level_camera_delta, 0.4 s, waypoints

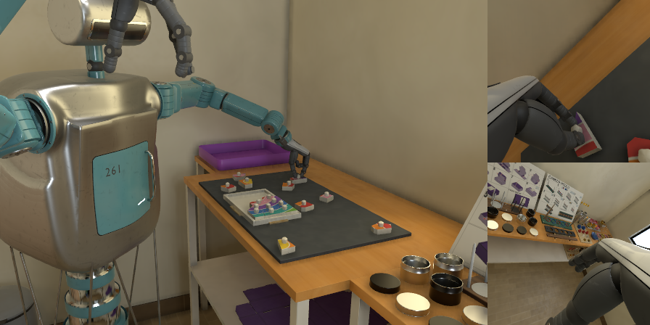R -125 21 558, 0 100 0, 91 0 -41, 96, tips 15 -12 123, 21 106 124, 4 106 125. L 201 453 1508, -1 100 0, -92 -1 -39, 3, tips 15 -34 125, 16 -59 126, 7 -43 74. Base. Camera 496, 0 26 97, 100 0 0

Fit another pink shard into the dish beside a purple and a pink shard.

R500500500 L500497500500500500498t501492497i501508497m500500495
